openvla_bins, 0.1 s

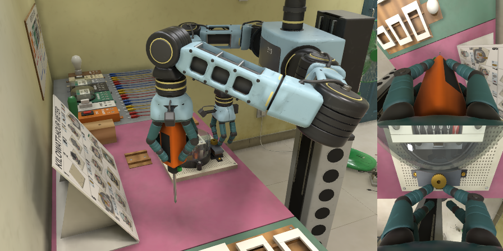R 119 46 1128, 1 89 45, -35 -41 84, 16, tips 19 -19 131, 19 13 129, -19 20 131, -19 -20 131. L -32 54 678, 1 89 45, -100 1 1, 19, tips 19 17 130, 19 -18 130, -19 -17 130, -19 17 130. Base. Camera 612, -1 -89 -45

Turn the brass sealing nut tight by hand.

124 127 129 128 128 128 38 128 128 128 128 132 129 128 128 128 128 128 128 128 128 128 128 128 128 10 128 128 128 128 128 128 128 128 128 128 128 128 128 128 128
